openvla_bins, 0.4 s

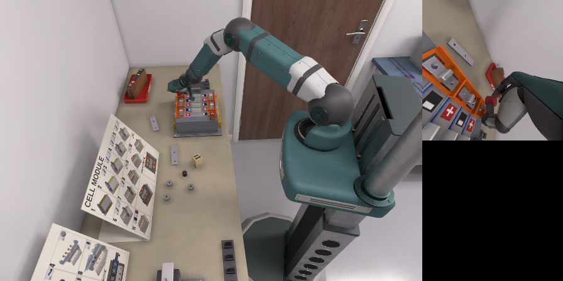R -163 -247 1316, 12 15 98, -98 -12 14, 8, tips 18 30 106, 18 62 108, 7 44 69. Base. Camera 936, -1 -67 -74

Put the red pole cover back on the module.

131 94 163 127 135 137 15 128 128 128 128 128 128 128 128 128 128 128 128
